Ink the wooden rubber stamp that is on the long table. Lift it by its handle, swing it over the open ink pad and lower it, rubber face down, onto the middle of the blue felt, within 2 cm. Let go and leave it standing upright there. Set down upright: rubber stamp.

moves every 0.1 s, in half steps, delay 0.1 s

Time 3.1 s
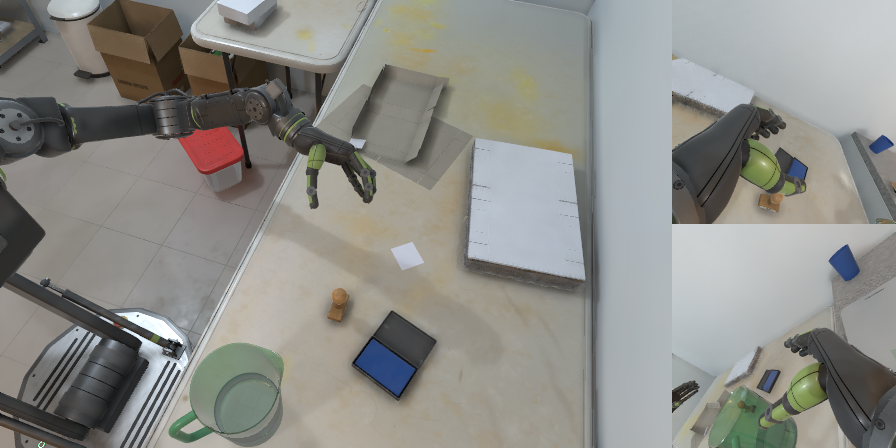C556 R457666242540512591592500460096t515488623i521606624m504606625r487607622l472604602e362698248 L504654365512542410401502488079t515500625i521406626m504406625r488406622l473408608e411670434

L514544489518528499500
L513546486518528499500
L511548485519528497500
L511548485519528497500
L510554482518528499500
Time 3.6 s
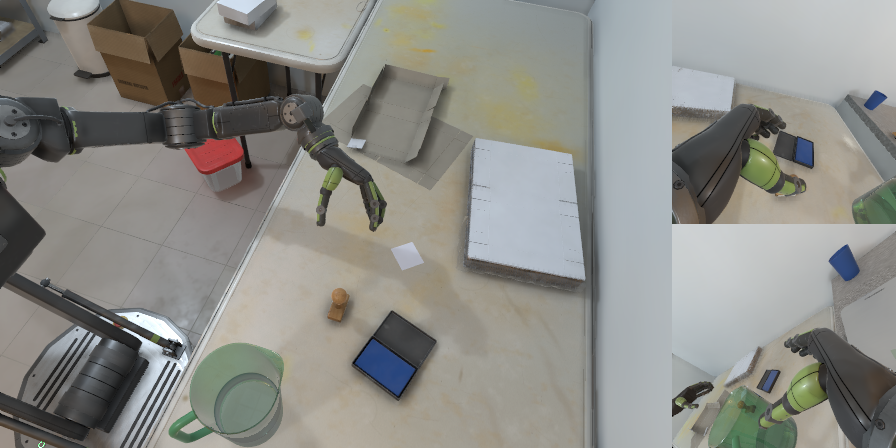C556 R457666242540512591592500460096t515488623i521606624m504606625r487607622l472604602e362698248 L507667362489556418401503515079t515500625i521406626m504406625r488406622l473408608e419669426

L510558478518528499500
L507564475516526498500
L503564473514522497500
L499556473512516499500
L494542478
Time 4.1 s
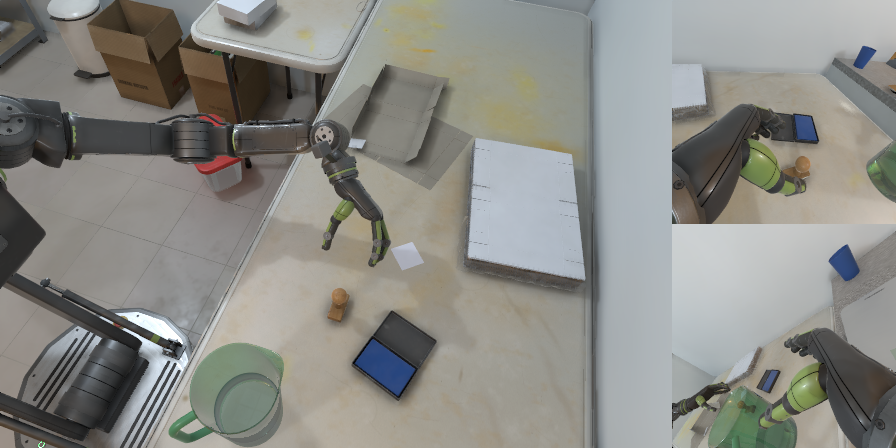C556 R457666241540512591592500460096t515488623i521606624m504606625r487607622l472604602e362698248 L508685356471567431408500539079t515500625i521406626m504406625r488406622l473408608e427668414

L494524484
hold
L496500498
hold
hold
